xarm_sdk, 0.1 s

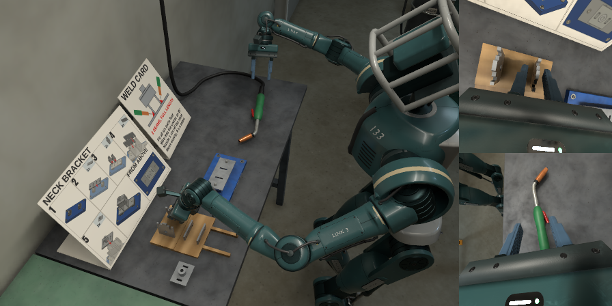R 450 -446 171, 1 56 -83, 100 -1 1, 50. L 679 135 58, 49 -24 -84, -21 -97 15, 28. Base. Camera 386 867 1117, 10 -68 -72, -99 -12 -2
right.set_servo_cartesian([449.6, -446.4, 171.3, 179.5, -34.1, 89.8])
right.set_gripper_position(386)
left.set_servo_cartesian([678.9, 134.6, 58.2, 169.7, -31.6, -6.6])
left.set_gripper_position(216)
base.move(0.0, 0.0, 0.0)

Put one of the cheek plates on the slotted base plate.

right.set_servo_cartesian([449.5, -446.4, 171.3, 179.4, -34.1, 89.8])
left.set_servo_cartesian([678.7, 134.8, 58.4, 169.7, -31.6, -6.6])
base.move(0.0, -0.1, 0.0)
